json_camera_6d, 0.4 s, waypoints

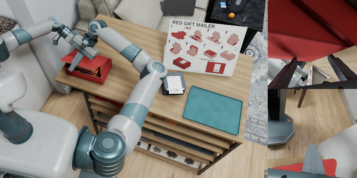R -315 -105 1173, -58 69 44, -77 -63 -3, 0. L -246 -208 1351, 74 58 34, -15 -34 93, 90. Base. Camera 2003, 3 -52 -85
{"right": {"position": [-0.315, -0.105, 1.173], "rotation": [-0.261, 0.354, -0.898, -0.772, -0.635, -0.026], "gripper": 0.000}, "left": {"position": [-0.246, -0.208, 1.351], "rotation": [-0.656, 0.736, 0.167, -0.149, -0.343, 0.927], "gripper": 0.090}, "base": [0.000, 0.000, 0.000]}

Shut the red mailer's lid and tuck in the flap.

{"right": {"position": [-0.313, -0.105, 1.182], "rotation": [-0.262, 0.355, -0.897, -0.765, -0.643, -0.031], "gripper": 0.000}, "left": {"position": [-0.245, -0.207, 1.350], "rotation": [-0.658, 0.734, 0.169, -0.149, -0.347, 0.926], "gripper": 0.090}, "base": [0.000, 0.000, 0.000]}
